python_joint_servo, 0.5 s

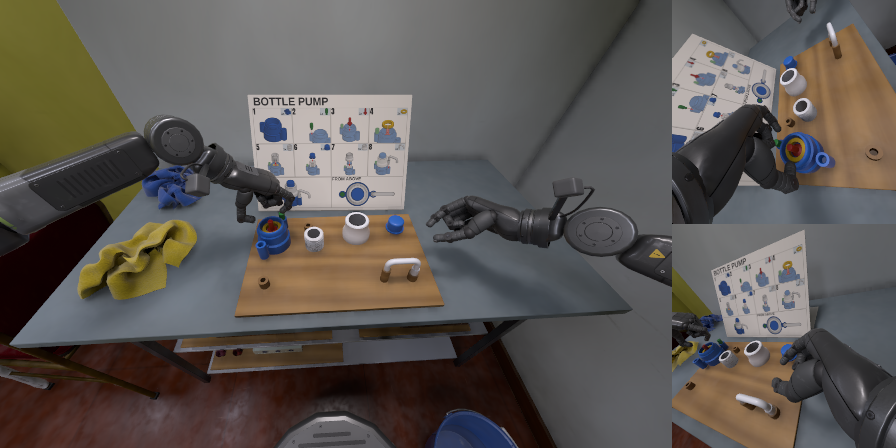R joints 107 84 -106 119 -62 24 -147, 467 -226 115, 0 82 -57, 100 1 0, 13, tips 15 27 124, 15 67 126, 7 44 74, -10 40 66, -21 39 60. L joints 100 45 -85 94 105 -61 -21, 534 126 98, 0 0 -100, -38 92 0, 34, tips 16 -13 110, 15 -81 111, 6 -44 72, -10 -40 63, -22 -40 57. Torso joints 197. Base. Head -3 37. Camera 151 -5 463, 70 -4 -71, -5 -100 1
right.servo_j([1.864, 1.471, -1.849, 2.070, -1.089, 0.417, -2.570])
right.gripper.move(0.013)
right.move_thumb(0.015, 0.027, 0.124)
right.move_index(0.015, 0.067, 0.126)
right.move_middle(0.007, 0.044, 0.074)
right.move_ring(-0.010, 0.040, 0.066)
right.move_little(-0.021, 0.039, 0.060)
left.servo_j([1.751, 0.792, -1.488, 1.643, 1.826, -1.070, -0.367])
left.gripper.move(0.034)
left.move_thumb(0.016, -0.013, 0.110)
left.move_index(0.015, -0.081, 0.111)
left.move_middle(0.006, -0.044, 0.072)
left.move_ring(-0.010, -0.040, 0.063)
left.move_little(-0.022, -0.040, 0.057)
torso.move(0.197)
base.move(0.000, 0.000, 0.000)
head.move(-0.047, 0.652)

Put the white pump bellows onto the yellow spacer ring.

right.gripper.move(0.012)
right.move_index(0.015, 0.067, 0.125)
right.move_little(-0.021, 0.040, 0.059)
left.servo_j([1.763, 0.788, -1.480, 1.639, 1.834, -1.085, -0.363])
left.gripper.move(0.036)
left.move_thumb(0.016, -0.011, 0.114)
left.move_index(0.016, -0.085, 0.116)
left.move_middle(0.006, -0.044, 0.080)
left.move_ring(-0.010, -0.040, 0.065)
left.move_little(-0.021, -0.040, 0.059)
head.move(-0.049, 0.651)
